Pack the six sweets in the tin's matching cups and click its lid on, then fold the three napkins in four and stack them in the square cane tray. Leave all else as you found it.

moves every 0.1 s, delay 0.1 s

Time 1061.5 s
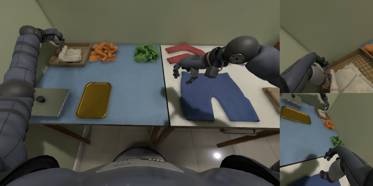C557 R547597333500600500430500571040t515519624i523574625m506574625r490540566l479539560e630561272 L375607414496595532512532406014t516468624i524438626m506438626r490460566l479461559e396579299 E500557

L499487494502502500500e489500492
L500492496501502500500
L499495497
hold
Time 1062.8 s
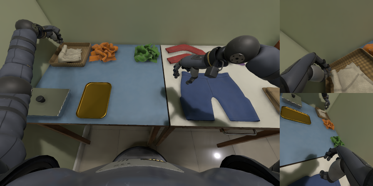C557 R547597333500600500430500571040t515519624i523574625m506574625r490540566l479539560e630561272 L374606416491597524512525404000t515459625i524449626m506448626r490460566l479461559e399573304 E500557

L500511505497499501500t501490496i498506498m500505497r500500497l500500498
L498512502t502485494i498508497m500508496
L498512501t501494498i499504499m500503499r500500497l501500497
L497512500t500497499i500502499r500500497
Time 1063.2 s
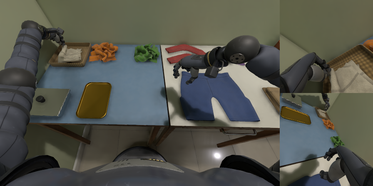C557 R547597333500600500430500571040t515519624i523574625m506574625r490540566l479539560e630561272 L374612417490597521513522403000t515457624i524450625m507450625r490460563l479461557e403570307 E500557

L497512500l500500498
L496512500t501494498i499504498r499499498l500499498
L495511500t501489496i498506498m499505497
L495511499t502486495i498507498m499507497r500499498l500499498
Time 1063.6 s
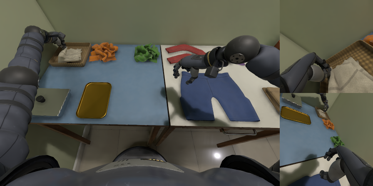C557 R547597333500600500430500571040t515519624i523574625m506574625r490540566l479539560e630561272 L372617417491597521513522403000t515457624i524450625m506450625r490459560l479460555e405569309 E500557

L496511499r500499497l500499498
L497510499i498507497m500506497
L499508499i497507497r500499498l500499498
L500505499m500506497r500499498l500499498
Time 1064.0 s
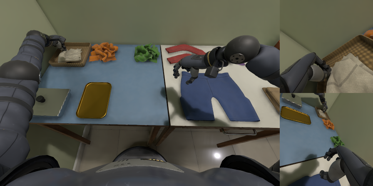C557 R547597333500600500430500571040t515519624i523574625m506574625r490540566l479539560e630561272 L371621417491597522513523403000t515456624i524451625m506451625r490458558l478459553e407566311 E500557

L500504499i498507497
hold
L500501500
Lr499499499
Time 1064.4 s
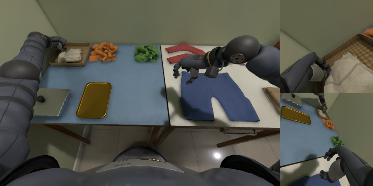C557 R547597333500600500430500571040t515519624i523574625m506574625r490540566l479539560e630561272 L371622416490597521513523403000t515456624i524450625m506451625r490457556l478458551e407566311 E500557

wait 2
L500500500
hold
L500501500
L499502499
L499503499
hold
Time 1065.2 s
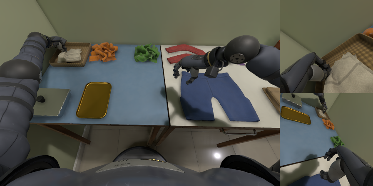C557 R547597333500600500430500571040t515519624i523574625m506574625r490540566l479539560e630561272 L371623416490597522513523403000t516455624i524451625m506451625r489457556l478458551e407566311 E500557

hold
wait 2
L500500500e496507495
L500497499e492513492
L501493498t501488495
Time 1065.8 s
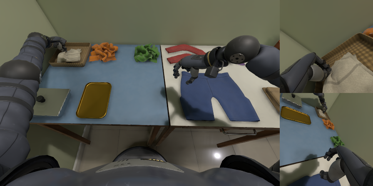C557 R547597333500600500430500571040t515519624i523574625m506574625r490540566l479539560e629561272 L371622416490597521513522403000t516455624i524451625m506451625r489457556l478458551e406569310 E500557

L500487498
L501484497501499501500
L502483495503498501500
L502486493507496501500
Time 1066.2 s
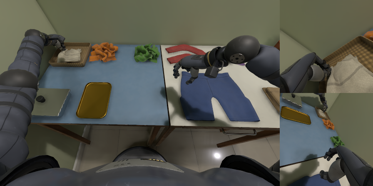C557 R547597333500600500430500571040t515519624i523574625m506574625r490540566l479539560e629561272 L371617415489597522514524404000t515455623i524450625m506451625r489457556l478458551e400575304 E500557

L502489492510494502500
L503491492511493502500
L504490492511493502500t501491497i498505498m499504498
L503491489507495501500t500497499i499502499m500501499l500500499
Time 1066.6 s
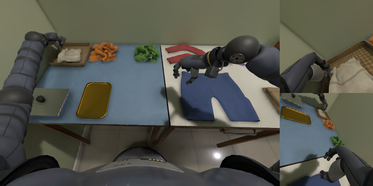C557 R547597333500600500430500571040t515519624i523574625m506574625r490540566l479539560e630561272 L372612412484592535522538410000t515455623i524450625m506451625r489457556l478458551e394586293 E500557

L502493487502497501500t500500499i499501500m500500499r500501502l501501501
L500494487499499500500r500501504l501502503
L500497489498500499500t500498499i499502499m500501500r500501504l501502504
L500499492498500500500
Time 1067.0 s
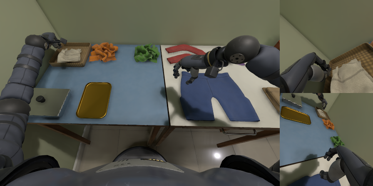C557 R547597333500600500430500571040t515519624i523574625m506574625r490540566l479539560e630561272 L373609407481591537525541412000t515457623i524449626m506450625r490458558l478459553e390588288 E500557

L500499495498500500500
hold
Lt500498499m499501499
hold
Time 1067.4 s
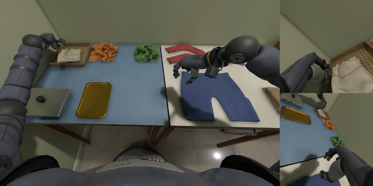C557 R547597333500600500430500571040t515519624i523574625m506574625r490540566l479539560e630561272 L372608405481592535525539411000t515457623i524449625m506450625r490458560l478460555e389588287 E500557

hold
L500500500499501499500t501500500i500499500m500499500r500501501
L500501500497502499500t500508501i502492501m500491501r500500502l500500502
L499502500494503498500t500516501i501487501m500486501r500500502l501501504
L498503500492504497500t500518501i500484501m501483501r500500502
